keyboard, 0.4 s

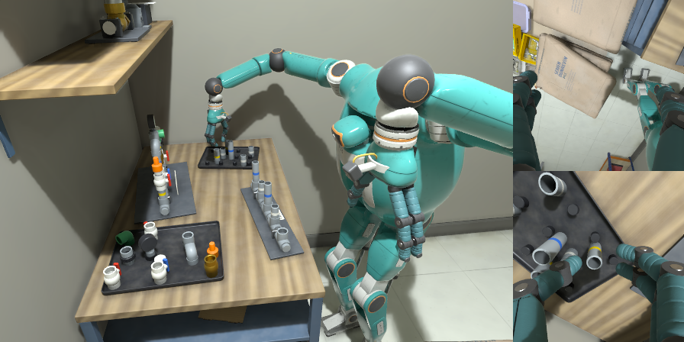R -179 624 1381, 0 100 -1, -62 -1 -78, 37, tips 0 -27 145, 12 27 146, -12 27 146. L 195 368 471, 0 100 0, -37 0 93, 126, tips 0 75 145, 12 -74 147, -12 -74 147. Base. Camera 745, -1 49 87, 100 3 0

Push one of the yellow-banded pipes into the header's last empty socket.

R> a12 f21 w22
